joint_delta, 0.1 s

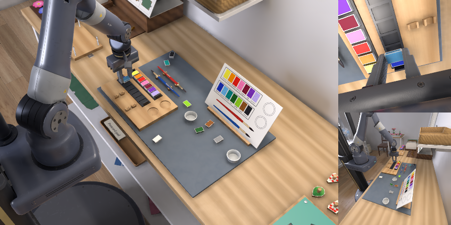R joints -26 40 101 0 38 115, 419 178 62, 0 1 -100, -100 -2 0, 29. Torso joints 512. Base. Camera -35 -754 1056, 37 53 -76, 81 -59 -1

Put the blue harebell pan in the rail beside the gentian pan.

R499521499500480500494 B500500500
